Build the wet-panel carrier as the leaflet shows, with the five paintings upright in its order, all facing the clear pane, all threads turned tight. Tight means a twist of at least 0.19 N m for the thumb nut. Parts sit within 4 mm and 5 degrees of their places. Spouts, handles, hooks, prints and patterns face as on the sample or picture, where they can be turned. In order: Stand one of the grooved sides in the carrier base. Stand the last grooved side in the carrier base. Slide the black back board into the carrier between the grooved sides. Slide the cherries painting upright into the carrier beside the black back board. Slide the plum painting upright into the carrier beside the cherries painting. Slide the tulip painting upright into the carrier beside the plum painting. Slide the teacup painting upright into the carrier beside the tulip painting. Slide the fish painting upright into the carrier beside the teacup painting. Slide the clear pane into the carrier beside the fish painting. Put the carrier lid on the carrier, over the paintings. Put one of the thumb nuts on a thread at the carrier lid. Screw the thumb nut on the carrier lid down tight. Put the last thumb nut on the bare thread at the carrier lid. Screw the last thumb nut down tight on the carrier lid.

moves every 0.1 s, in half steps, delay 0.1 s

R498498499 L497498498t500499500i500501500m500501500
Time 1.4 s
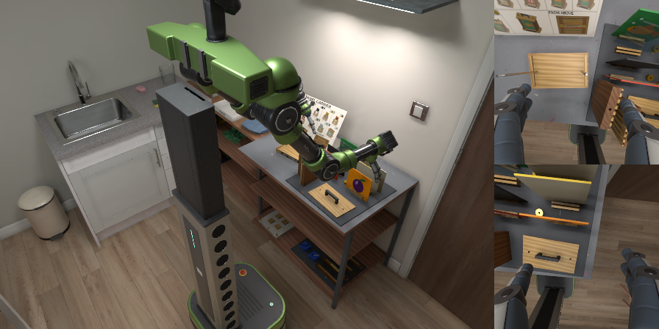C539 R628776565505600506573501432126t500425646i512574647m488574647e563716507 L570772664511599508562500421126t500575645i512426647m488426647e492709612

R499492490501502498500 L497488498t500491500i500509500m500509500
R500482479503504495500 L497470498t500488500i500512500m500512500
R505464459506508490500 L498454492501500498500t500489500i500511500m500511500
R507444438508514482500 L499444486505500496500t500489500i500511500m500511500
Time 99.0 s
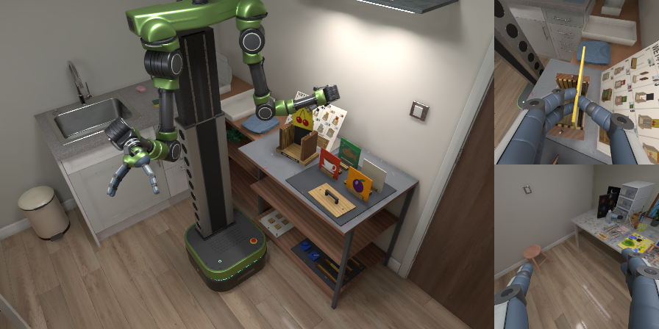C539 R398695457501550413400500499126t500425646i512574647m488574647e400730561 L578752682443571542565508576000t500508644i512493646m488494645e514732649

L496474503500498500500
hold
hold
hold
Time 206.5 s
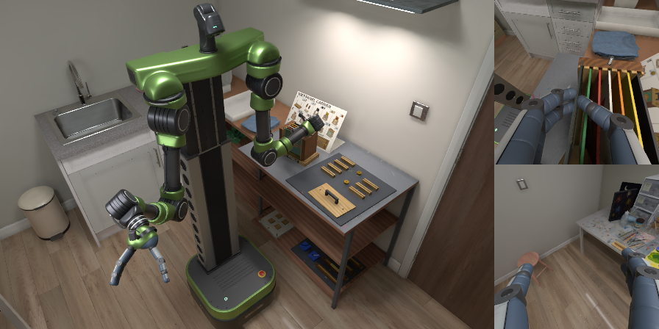C539 R413721391503550414400500497126t500425646i512574647m488574647e414755495 L557787673439566543564509576001t500509645i512491646m488491647e510759585

Lt500503500i500496500m500496500
Lt500505500i500496500m500495500
Lt500505500
hold
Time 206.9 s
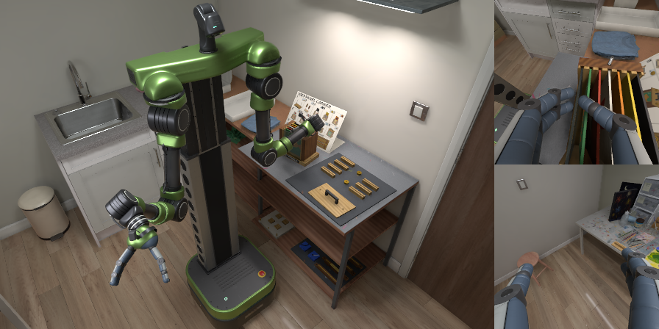C539 R413721391503550414400500497126t500425646i512574647m488574647e414755495 L557787673439566543564509576009t500513645i512487646m488487646e510759585

hold
Lt500502501
L499496502t500503501i500499500
L499490502
L499484502t500503501
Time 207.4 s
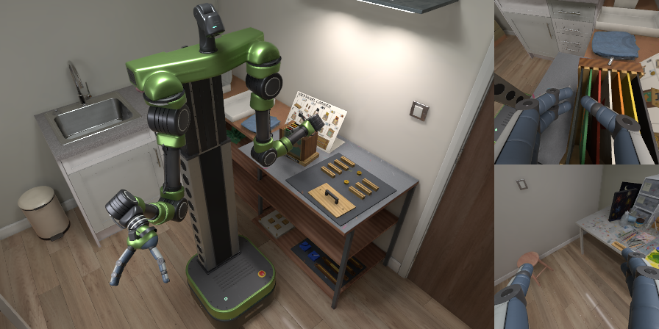C539 R413721391503550414400500497126t500425646i512574647m488574647e414755495 L556787673439566543564509576013t500516645i512486646m488485647e510759585

L499482502t500501500
Lt500499500
hold
hold
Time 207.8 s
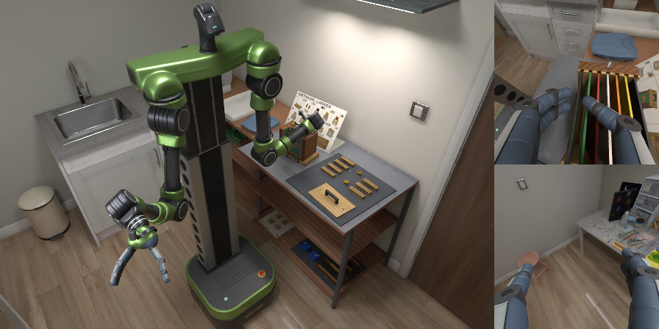C539 R413721391503550414400500497126t500425646i512574647m488574647e414755495 L556784673439566543564509576014t500516645i512485646m488485647e510759585

hold
hold
hold
L501500503
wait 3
L499484502t500505500i500495500m500496500
L500466500t500510500i500490500m500490500
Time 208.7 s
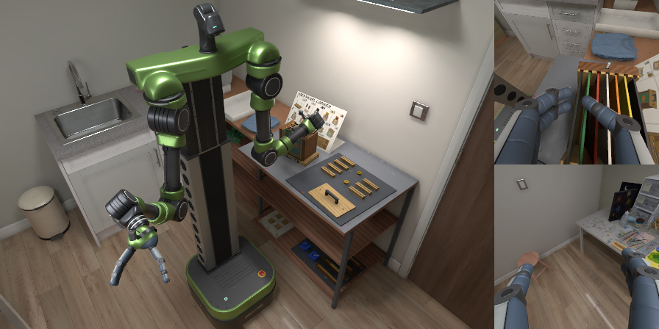C539 R413721391503550414400500497126t500425646i512574647m488574647e414755495 L557784673439566543564509576014t500516645i512485646m488485647e510759586

L505450491
L510448478501502498500
L520468452501504498500
L530494425501506498500
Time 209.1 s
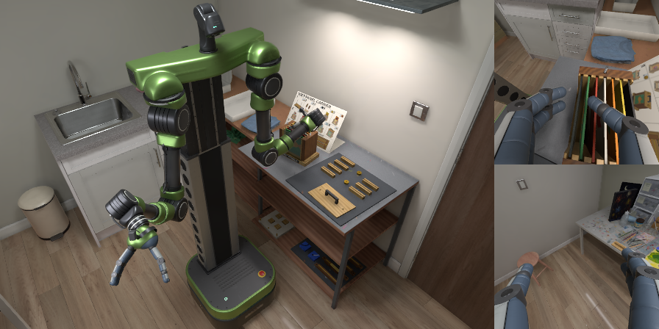C539 R413721391503550414400500497126t500425646i512574647m488574647e414755495 L558777671440567544565509576033t500526645i512476646m488476647e510759586

L541516402499508497500
L547530387499510497500
L552536378500512496500
L553538376500512496500
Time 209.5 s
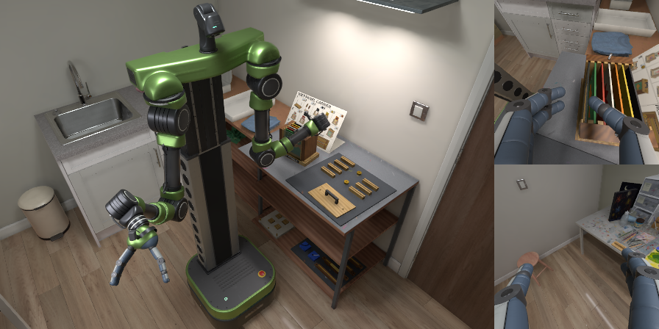C539 R413721391503550414400500497126t500425646i512574647m488574647e414755495 L563779658442567546568508573034t500526645i512475646m488475647e507759584

L554540374500512496500
L554540374499510497500
L554540374499510497500
L554540374498510495500
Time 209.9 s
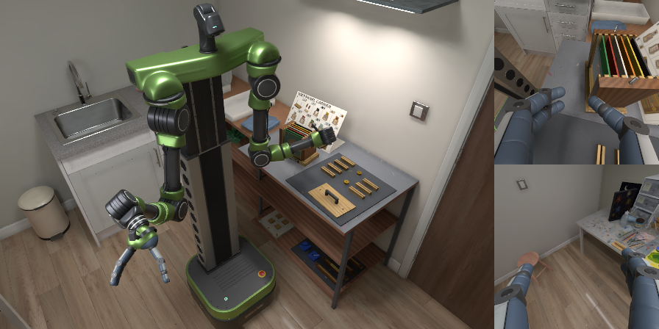C539 R413721391503550414400500497126t500425646i512574647m488574647e414755495 L572785637447568551573506568034t500526645i512475646m488475647e504759585

L554540374498510495500
L555540373498512495500
L555540373500512496500
L555540373500512496500
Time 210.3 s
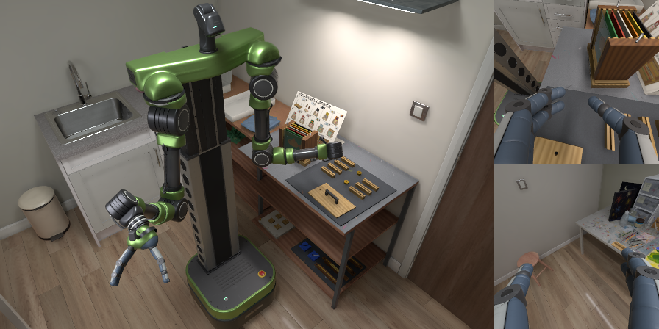C539 R413721391503550414400500497126t500425646i512574647m488574647e414755495 L582792614453569555578503563034t500526645i512475646m488475647e511759586

L555540373499510497500
L554538374497510496500
L554538374497510496500
L551540380497510496500
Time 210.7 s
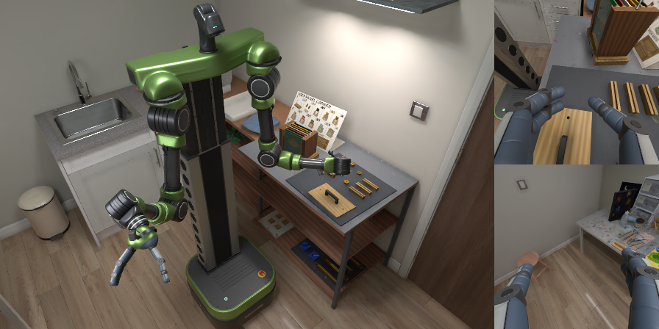C539 R413721391503550414400500497126t500425646i512574647m488574647e414755495 L591798594458569558582501558034t500526645i512475646m488475647e521758582

L544548396497510496500
L535556421
L520560452499504497500
L510554478
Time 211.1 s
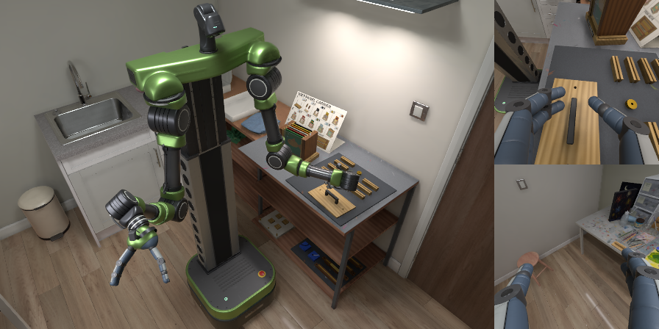C539 R413721391503550414400500497126t500425646i512574647m488574647e413755495 L598806577462570560585500553034t500526645i512475646m488475647e530756575

L501538494
hold
hold
hold
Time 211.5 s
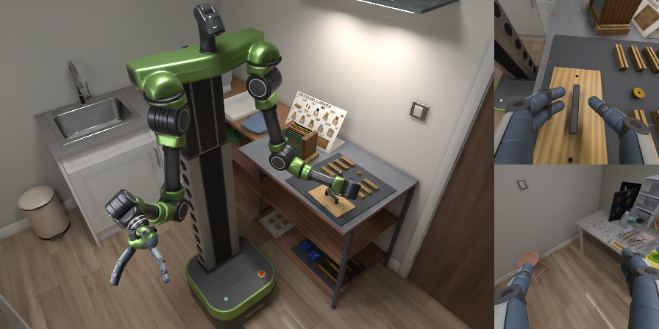C539 R413721391503550414400500497126t500425646i512574647m488574647e413755495 L599812575462570560585500553034t500526645i512475646m488475647e531756574

hold
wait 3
L501512503
L501524503
L501536503
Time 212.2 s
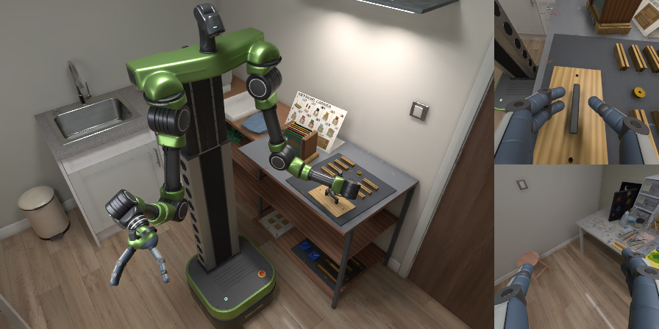C539 R413721391503550414400500497126t500425646i512574647m488574647e414755495 L599813575462570560585500553034t500526645i512475646m488475647e531756574

L499542502498500499500
L499542502
L499538502
hold
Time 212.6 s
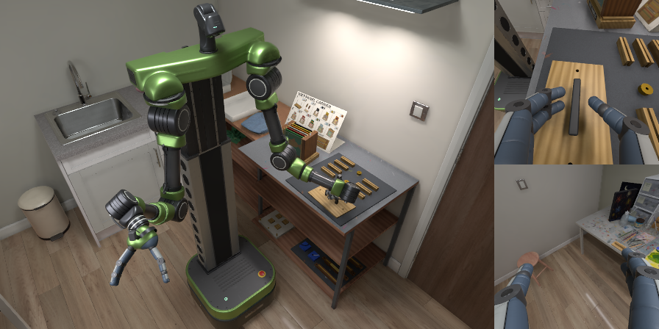C539 R413721391503550414400500497126t500425646i512574647m488574647e413755495 L599820575462571560585500553034t500526645i512475646m488475647e533755573

L499512502
hold
hold
hold
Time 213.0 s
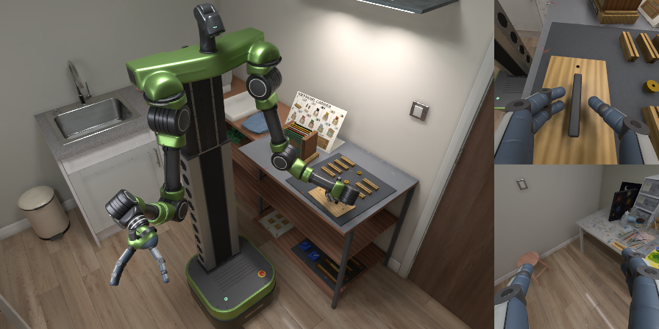C539 R413721391503550414400500497126t500425646i512574647m488574647e413755495 L599822575463571560585500553034t500526645i512475646m488475647e533755573

Lt500495500i500504500m500505500
hold
Lt500495500m500505500
Lt500495500i500504500m500505500
Lt500495500i500504500m500505500
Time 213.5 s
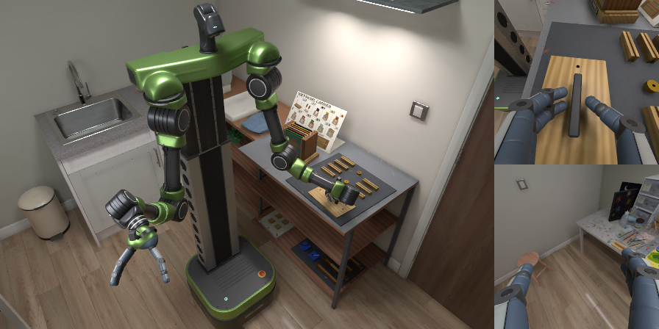C539 R413721391503550414400500497126t500425646i512574647m488574647e414755495 L599822575463571560585500553023t500520645i512479646m488481647e533755573

Lt500495500i500504500m500505500
Lt500495500i500504500m500505500
Lt500495500i500504500m500505500
Lt500495500i500504500m500505500
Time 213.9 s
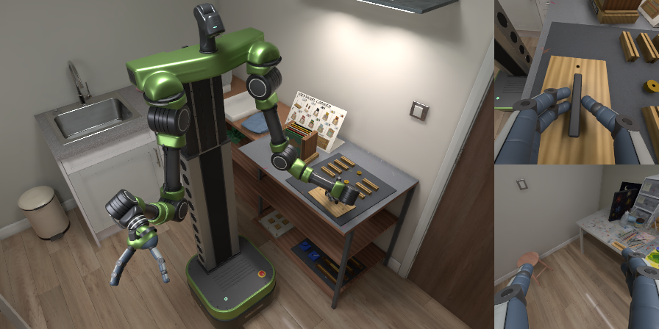C539 R413721391503550414400500497126t500425646i512574647m488574647e414755495 L599822575463571560585500553013t500515646i512483646m488485647e533755573

Lt500500499i500504501m500501500
Lt500501499i500504500m500500499
Lt500492497i500504498m500507497
Lt500479491i500512495m500516494
Lt500469483i500520490m500524489
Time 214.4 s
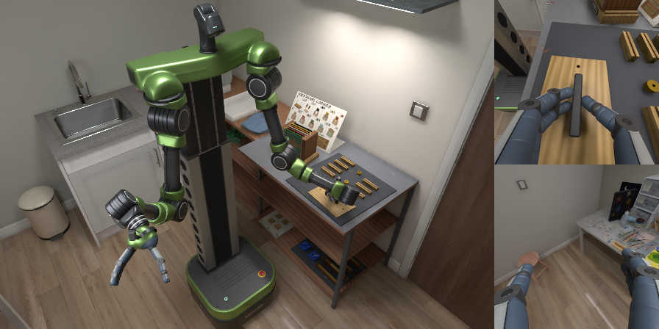C539 R413721391503550414400500497126t500425646i512574647m488574647e414755495 L599822575463571560585500553009t500513645i512487646m488487646e533755573

L500490500t500468481i500523488m500527487
L500474500t500470481m500527486
L500448500
L499420502t500471482i500524488
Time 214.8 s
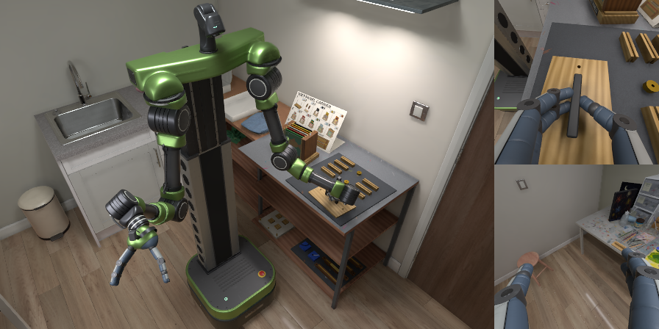C539 R414721391503550414400500497126t500425646i512574647m488574647e413755495 L599821575463571560585500553007t500511644i512487646m488487647e533755573

L499398502
L498386503
L499382502
L498380503
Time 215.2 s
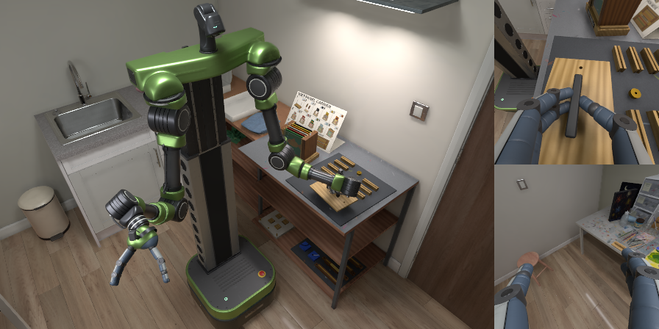C539 R413721391503550414400500497126t500425646i512574647m488574647e413755495 L599804575463571559585500553006t500510644i512487646m488487647e530756575

L496380507
L494380515
L491382529501498503500
L486386545501496503500t500472483
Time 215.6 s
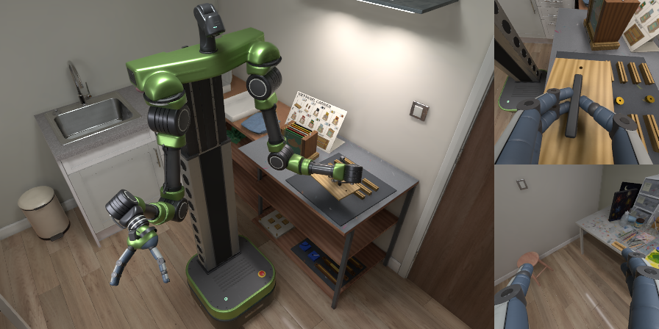C539 R414721391503550414400500497126t500425646i512574647m488574647e414755495 L599788576463571559585500553006t500510644i512487646m488487647e529756576

L480396564498494503500
L474408584498492503500
L468426603498490503500
L463444617498488503500
